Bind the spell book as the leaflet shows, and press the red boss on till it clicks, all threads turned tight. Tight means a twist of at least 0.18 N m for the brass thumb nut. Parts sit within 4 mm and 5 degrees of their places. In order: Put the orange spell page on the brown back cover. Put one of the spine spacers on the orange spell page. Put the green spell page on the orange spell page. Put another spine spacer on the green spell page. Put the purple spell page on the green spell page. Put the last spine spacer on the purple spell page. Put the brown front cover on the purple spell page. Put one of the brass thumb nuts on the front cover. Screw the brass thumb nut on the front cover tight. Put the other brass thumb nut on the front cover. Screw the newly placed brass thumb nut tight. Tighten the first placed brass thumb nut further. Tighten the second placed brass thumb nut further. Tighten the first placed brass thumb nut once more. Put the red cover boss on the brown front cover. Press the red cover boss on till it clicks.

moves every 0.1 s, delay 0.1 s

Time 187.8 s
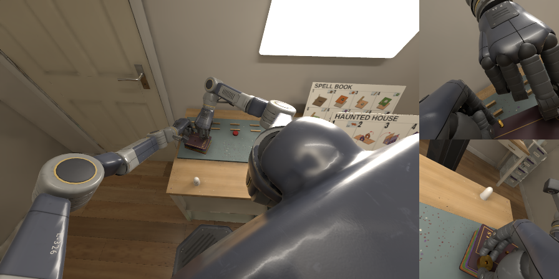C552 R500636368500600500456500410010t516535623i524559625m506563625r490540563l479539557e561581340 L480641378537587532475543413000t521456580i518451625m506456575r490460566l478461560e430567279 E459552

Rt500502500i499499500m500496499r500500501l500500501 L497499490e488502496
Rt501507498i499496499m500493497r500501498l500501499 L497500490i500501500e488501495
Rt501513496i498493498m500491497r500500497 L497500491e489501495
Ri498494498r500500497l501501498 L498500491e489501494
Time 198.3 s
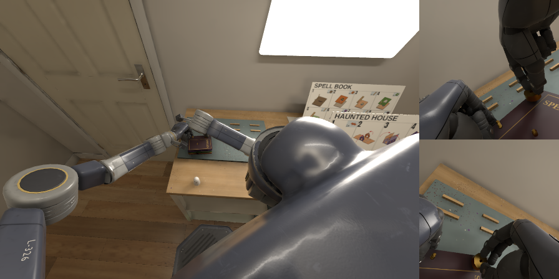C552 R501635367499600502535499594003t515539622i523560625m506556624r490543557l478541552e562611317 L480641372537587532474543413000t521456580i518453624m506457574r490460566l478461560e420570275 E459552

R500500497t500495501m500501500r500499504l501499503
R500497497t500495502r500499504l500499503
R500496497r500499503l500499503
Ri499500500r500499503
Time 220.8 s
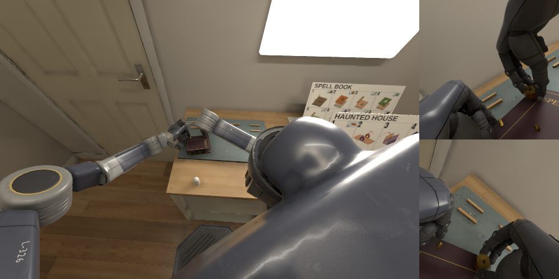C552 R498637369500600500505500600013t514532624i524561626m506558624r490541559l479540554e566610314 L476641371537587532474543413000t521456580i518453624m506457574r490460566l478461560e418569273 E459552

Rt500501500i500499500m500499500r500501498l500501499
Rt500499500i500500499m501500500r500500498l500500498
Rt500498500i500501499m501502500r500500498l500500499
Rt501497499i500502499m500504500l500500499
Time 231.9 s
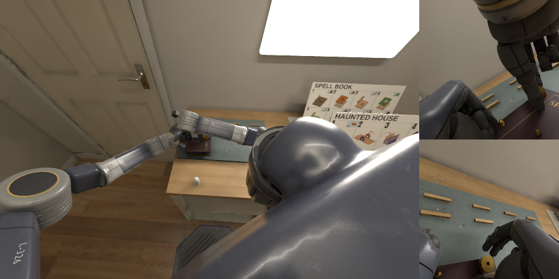C552 R499637365500600501552500586036t515521625i524572626m506573626r490540566l478539560e563599328 L478641370537587532474543413000t521456580i518453624m506457574r490460566l478461560e418570273 E459552

R502499498500451499500
R501499498500451500500e548474481
R500499498500451501500
R500499499500452501500e536463486
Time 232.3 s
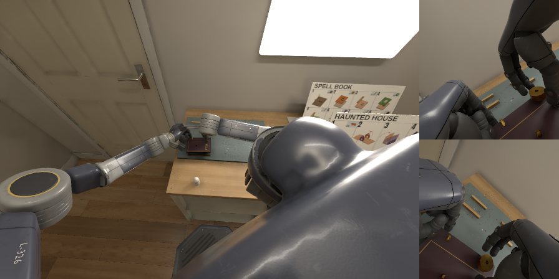C552 R499638365501600499481501598036t515522625i524572626m506573626r490540566l478539560e583588320 L478641370537587532474543413000t521456580i518453624m506457574r490460566l478461560e417570273 E459552

R501500500500453501500
R501499501501466501500
R501498501501485501500
R500499500
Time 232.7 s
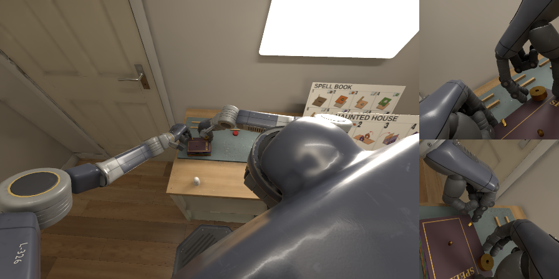C552 R499638365500600500431500573036t515522625i524573626m506573626r490540566l478539560e590575318 L477641370537587532474543413000t521456580i518453624m506457574r490460566l478461560e417570273 E459552

hold
hold
hold
R500499498t500507500i500494500m500494500 L500499497
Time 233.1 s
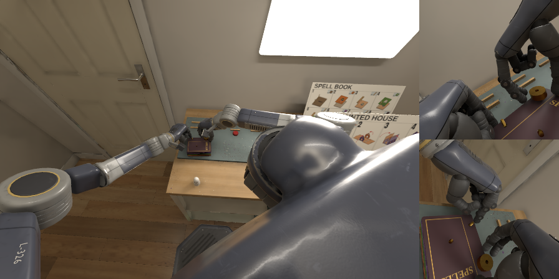C552 R499638365500600500431500572036t515522625i524573626m506573626r490540566l478539560e591575318 L477641370537587532474543413000t521456580i518453624m506457574r490460566l478461560e417570273 E459552

Ri500489500m500489500 L500499496
R500499498t500507500i500494500m500494500 L500499496
Rt500507500i500494500m500494500 L500499496
Rt500504499i500498499m500499499
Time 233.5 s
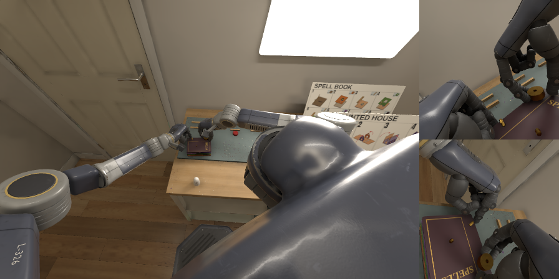C552 R499638365500600500431500572021t515528625i524565626m506565626r490540566l479539560e591575318 L478641369537587532474543413000t521456580i518453624m506457574r490460566l478461560e416571272 E459552

Rt501512496i499493498m500493497r500501498l501501498
Rt502520493i498488497m500489496r500500497
R500500498500503500500t502521493i498488497m500489496l501501497
R500501497500518500500t502496501i500501500m500502501r500500502l500500501
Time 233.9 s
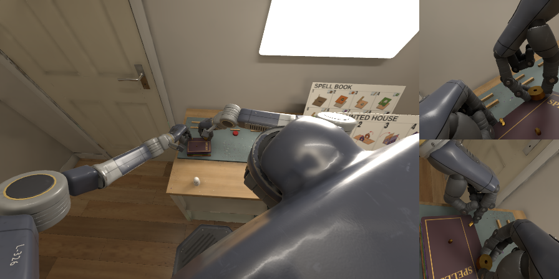C552 R499637365500600500431500572010t513535623i524561625m506560624r490540564l479539558e591576318 L478641369537587532474543413000t521456580i518453624m506457574r490460566l478461560e416571272 E459552

R499500497500534500500t503503500i499497499m500499500r500500502l500500501e485532502
R498500498500542500500t504510497i499494498m500496498r500501499l500500499
R498500499500544500500t505514496i498492498r500500497
R498500499500544500500t504513496m500494498e460529518
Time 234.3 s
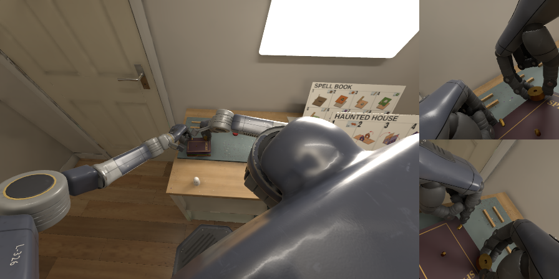C552 R499637365499600500474500596011t513534623i525561625m506561625r490541564l479540558e581590320 L477641369537587532474543413000t521456580i518453624m506457574r490460566l478461560e416571272 E459552

R499501500500541499500t502509498m501494498r500500497l501501498
R501502500500526499500i496492498l501501498
R503502499500511499500t507510498m501491497r500500497l501501498
R503502499t508509498i497495498r500500497l500501498
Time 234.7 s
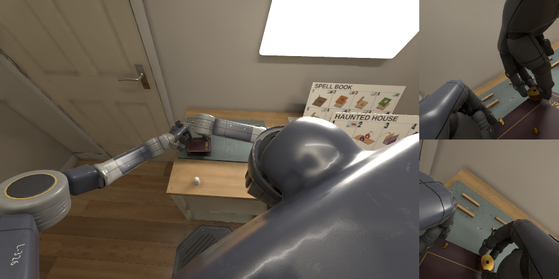C552 R499637365499600500519500598017t508532624i527562626m506566626r490541561l478540555e571597325 L478641369537587532474543413000t521456580i518452625m506456575r490460566l478461560e417571272 E459552

Rt508508498m500492497l500501498
Rt508508499i497496499m500492498r499500498
Rt507504499i497499499m500496498r499500501l501499501
R500500498500500500500t503495500i499507500m500506500r500500505l501499504 L500499498
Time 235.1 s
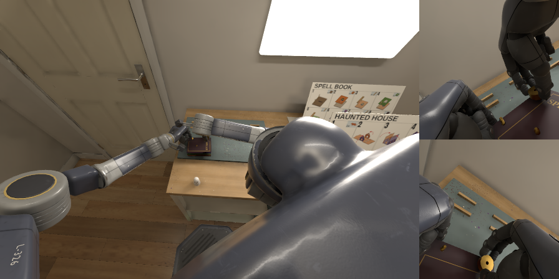C552 R499637365500600500521500598014t512532624i524561625m506561625r490540558l477541553e571597325 L478641369537587532474543413000t521456580i518453624m506456575r490460566l478461560e416571272 E459552

Rt503490500i500510500m500511500r500500507l501499505
R499500499t503490501l501499504
Rr500500503l501499503
Ri500502500
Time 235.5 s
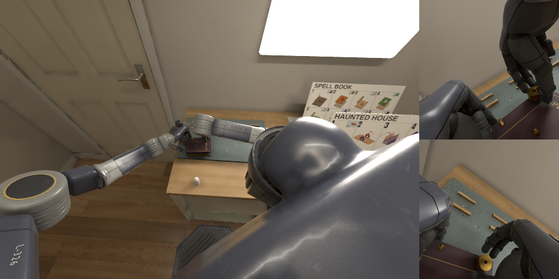C552 R499637365500600500521500598033t515523624i524571625m506571625r490540565l478540558e571597325 L478641369537587532474543413000t521456580i518453624m506457575r490460566l478461560e416571272 E459552

hold
hold
hold
R501500499500497500500
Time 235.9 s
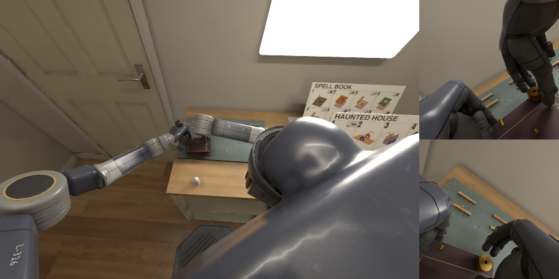C552 R499637365500600500521500598036t515521625i524572625m506572625r490540566l478539559e571597325 L478641369537587532474543413000t521456580i518453624m506457575r490460566l478461560e416571272 E459552

R501500499500482500500e519489494
R501499499500466500500
R502499498500458500500e538473484
R502499498500457500500
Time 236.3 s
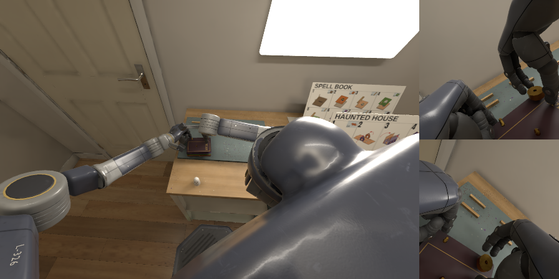C552 R499638365500600499487501599036t515521625i524572625m506572625r490540566l478539559e582589320 L478641369537587532474543413000t521456580i518453624m506457575r490460566l478461560e416571272 E459552

R501499498500457501500e528462491
R500499499500459501500
R501499500501475501500
R500499500
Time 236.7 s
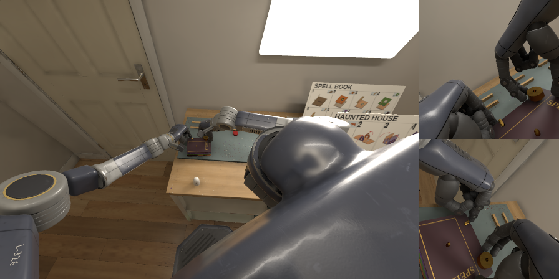C552 R500638365501600500433501574036t515521625i524572625m506572625r490540566l479539559e591575318 L478641369537587532474543413000t521456580i518453624m506457574r490460566l478461560e416571272 E459552

R500499499500499501500
hold
R500499499500500500500
hold
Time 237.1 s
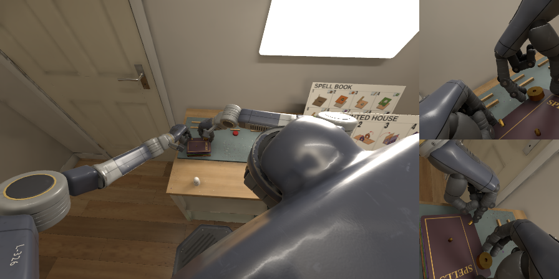C552 R500638365500600500431500572036t515521625i524572625m506572625r490540566l479539559e591575318 L478641369537587532474543413000t521456580i518453624m506457574r490460566l478461560e416571272 E459552

Re499517494
Re497535486
Re493542483
Re489542482
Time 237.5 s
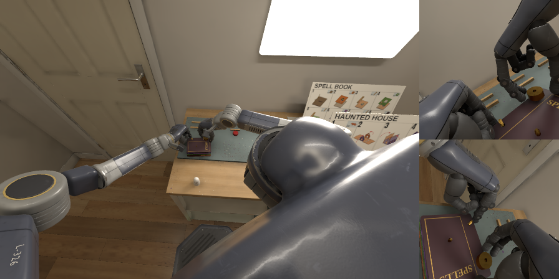C552 R500637365500600500431500572036t515521625i524572625m506572625r490540566l479539559e590587313 L478641369537587532474543413000t521456580i518453624m506457574r490460566l478461560e416571272 E459552

Re485542482
Re482540482
Re479538482
Re476535483
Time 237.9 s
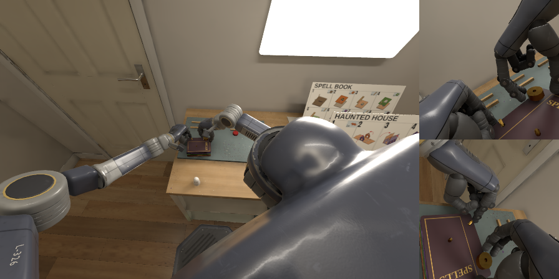C552 R500637365500600500431500572036t515521625i524572625m506572625r490540566l479539559e582604305 L478641369537587532474543413000t521456580i518453624m506457574r490460566l478461560e416571272 E459552

Re473533484
Re471530484
Re470527485
R500499499e469523486
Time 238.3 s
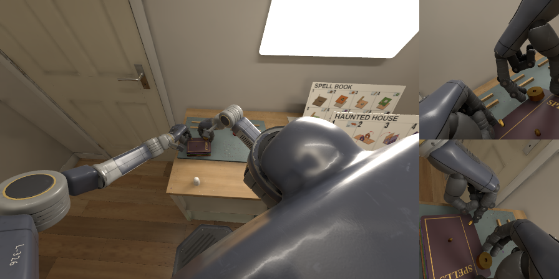C552 R500637365499600500431500572036t515521625i524572625m506572625r490540566l479539559e569618297 L478641369537587532474543413000t521456580i518453624m506457574r490460566l478461560e416571272 E459552

Re469520488
Re470517489
Re471514491
Re473511492
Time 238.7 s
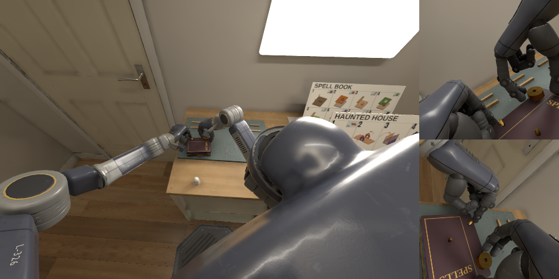C552 R500637365500600500431500572036t515521625i524572625m506572625r490540566l479539559e556625292 L478641369537587532474543413000t521456580i518453624m506457574r490460566l478461560e416571272 E459552

Re476509493
Re478507495
Re480505496
Re482504496
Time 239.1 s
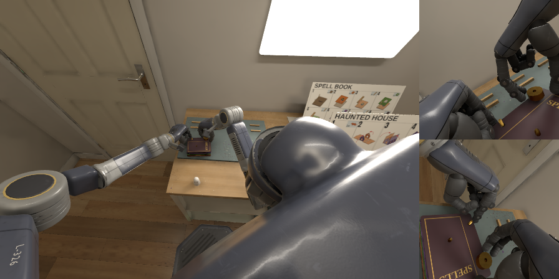C552 R500637365500600500431500572036t515521625i524572625m506572625r490540566l479539559e546629290 L478641369537587532474543413000t521456580i518453624m506457574r490460566l478461560e416571272 E459552

Re483503496
Re485502497
Rt500499500i500501500m500501500e486502498
R500497499 L500498499
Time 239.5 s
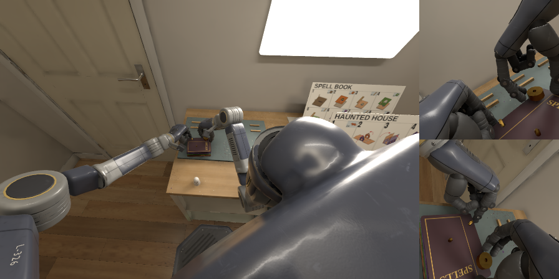C552 R500637365500600500431500572036t515521625i524572625m506572625r490540566l479539559e539630288 L478641369537587532474543413000t521456580i518453624m506457574r490460566l478461560e416571272 E459552

R500493498 L500497501
R501487499 L500491502
R500481499 L500484502
R504482498503501500500 L500478500
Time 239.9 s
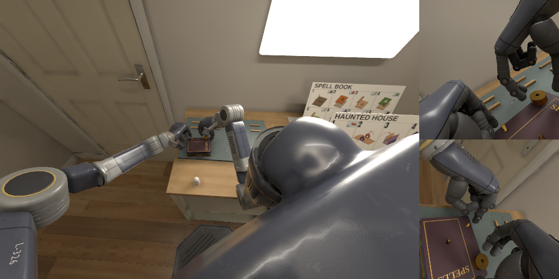C552 R500632365500600500431500572037t515520625i524573625m506573625r490540566l479539559e539629291 L478637370537587532474543413000t521456580i518453624m506457574r490460566l478461560e417567273 E459552

R511487497507503500500 L500475498
R517492496511505500500 L504481492501498501500
R522494495515506501500 L510491485503495503500
R524495494516506501500 L515497479504493504500
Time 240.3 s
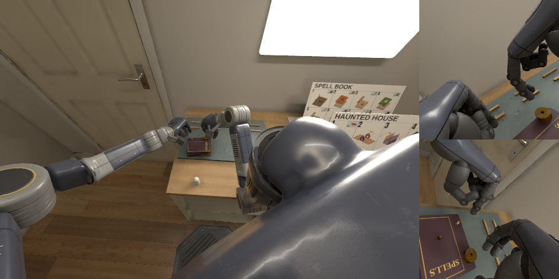C552 R507628364500599516436488576038t515520625i524573625m506573625r490540566l479539559e537631281 L480630367534587535476544413000t521456580i518453624m506457574r490460566l478461560e411570269 E459552

R524496495515506501500 L515496477506492505500
R527498496514506502500 L516496476507490505500
R534499496514507503500 L518498474508489505500
R541500496513509503500 L521500471509489505500
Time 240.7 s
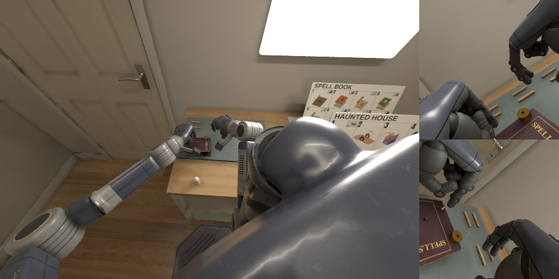C552 R519627363500593537444469577038t515520625i524573625m506573625r490540566l479539559e529630263 L486629358522585547485551415000t521456580i518453624m506457574r490460566l478461560e414600256 E459552

R547501495510510504500 L522502470510489505500e528541477
R551502496505511504500 L522504470510489505500e528533480
R552504498499511505500 L522506471510489505500e528528482
R550506499493510505500 L520507474510490504500e526522485
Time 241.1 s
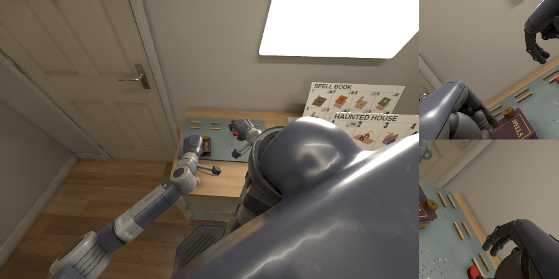C552 R541628362501590544459460582038t515520625i524573625m506573625r490540566l479539559e523629261 L495631345508579561496562421000t521456580i518453624m506457574r490460566l478461560e426615247 E459552

R544506499488510504500 L516507480508492503500
R538507499485509503500 L510510488505495502500
R532508500484508502500 L504517496
R528509501483507501500 L500520502501500501500
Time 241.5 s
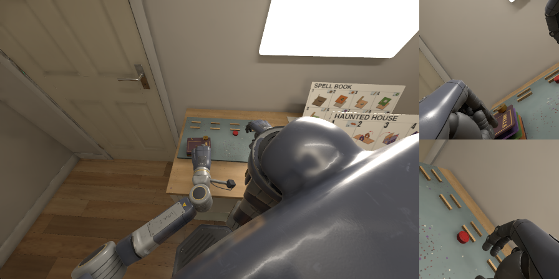C552 R558632361500597525473476593038t515520625i524573625m506573625r490540566l479539559e531631274 L499635340500573568500568427000t521456580i518453624m506457574r490460566l478461560e432620243 E459552

R525511501483506500500 L500517503
R523513500485506500500 L500512503
R518513499489505500500 L500506502
R512510499493503500500 L499502501
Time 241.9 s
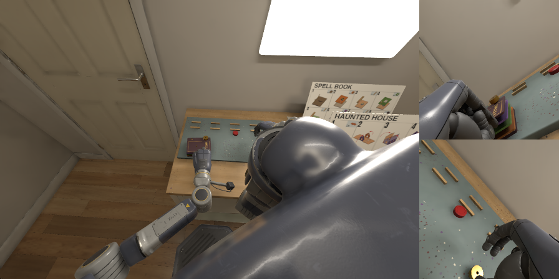C552 R568638360500600503481497598038t515520625i524573625m506573625r490540566l479539559e539631283 L499641342500573568500568427000t521456580i518453624m506457574r490460566l478461560e433620243 E459552

R505505499
R501501499499501500500
hold
R499499499
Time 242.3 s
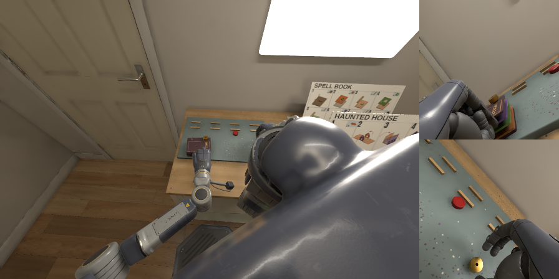C552 R569640360500600500483500599038t515520625i524573625m506573625r490540566l479539559e540630284 L499641342500573568500568427000t521456580i518453624m506457574r490460566l478461560e433620243 E459552

hold
hold
R499499499
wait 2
R500509499
R499518500
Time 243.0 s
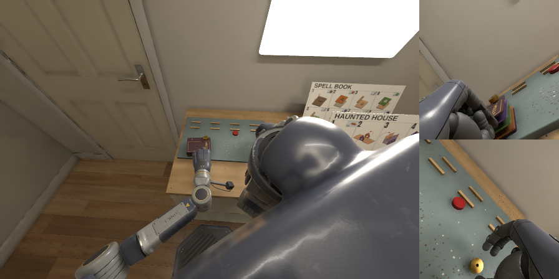C552 R569641361500600500483500599038t515520625i524573625m506573625r490540566l479539559e539631284 L499641342500573568500568427000t521456580i518453624m506457574r490460566l478461560e433620243 E459552

R499517500500499499500
R500510499
R500506498501500500500
R500504499
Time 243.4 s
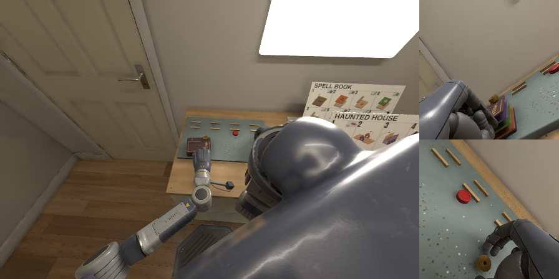C552 R569647361500600500482500598038t515520625i524573625m506573625r490540566l479539559e537631281 L499641342500573568500568427000t521456580i518453624m506457574r490460566l478461560e433620243 E459552

R500502499
hold
hold
Rt500505500i500496500m500496500
Rt500506500i500495500
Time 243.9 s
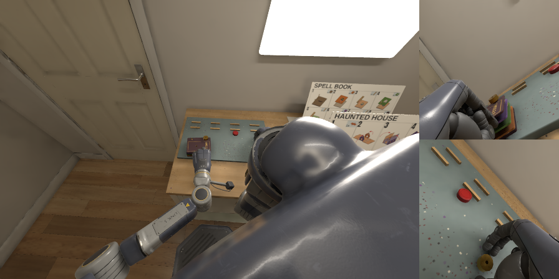C552 R569648361500600500482500598036t515521625i524573625m506572625r490540566l479539559e537631281 L499641342500573568500568427000t521456580i518453624m506457574r490460566l478461560e433620243 E459552

Rm500496500
R500499499t500505500i500495500m500496500
Rt500505500i500495500m500496500
Rt500505500i500495500m500496500
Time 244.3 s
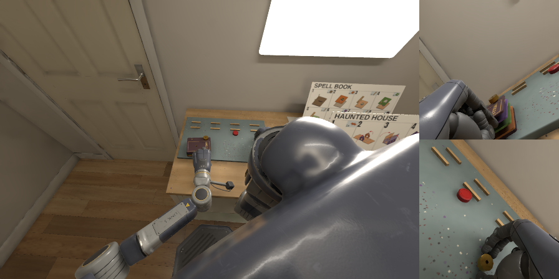C552 R569648361500600500482500598024t515528625i524566625m506567625r490540566l479539559e537631281 L499641342500573568500568427000t521456580i518453624m506457574r490460566l478461560e433620243 E459552

Rt500505500i500495500m500496500
Rt500500499i499500500m500496500
Rm500496501
Rm500495500
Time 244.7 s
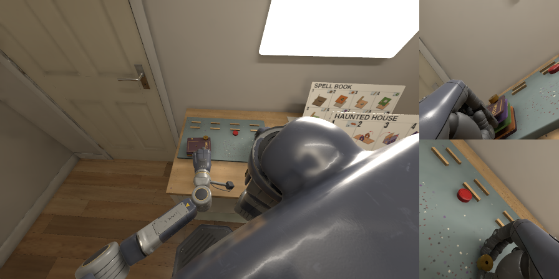C552 R569647361500600500482500598020t515528624i524565626m506563625r490540566l479539559e537631281 L499641342500573568500568427000t521456580i518453624m506457574r490460566l478461560e433620243 E459552

Rt500507499i500496499m500499499
Rt501512498i500493499m500498498r500500497l500500498
Rt500510498i500495499m500500498l501500497
Rt501509498m500498499r500500497
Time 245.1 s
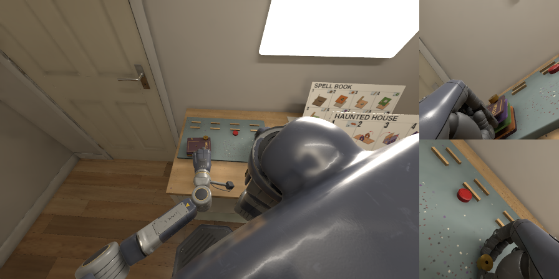C552 R569648361500600500482500598018t515530624i524564626m506563625r490540564l479539558e537631281 L499641342500573568500568427000t521456580i518453624m506457574r490460566l478461560e433620243 E459552

Rt501509498i499494499m500496499r500500497l501501497
Rt502510497i499494498m500496498r500500497
Ri499493498r500500497l500500498
Rt502511497m500496498r500500497l500500498
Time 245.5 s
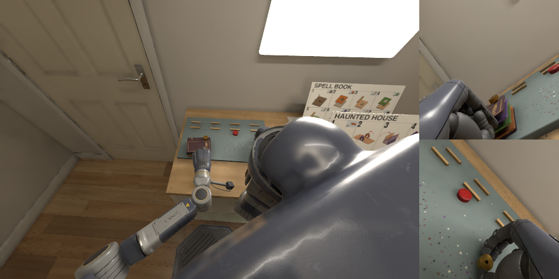C552 R569648361500600500482500598017t515531624i524564626m506562624r490540560l479540555e537631281 L499641342500573568500568427000t521456580i518453624m506457574r490460566l478461560e433620243 E459552

R500497499l500500498
R500494499r500501497l500501498
R500490499l500501498
R500487499t502512497i498493498
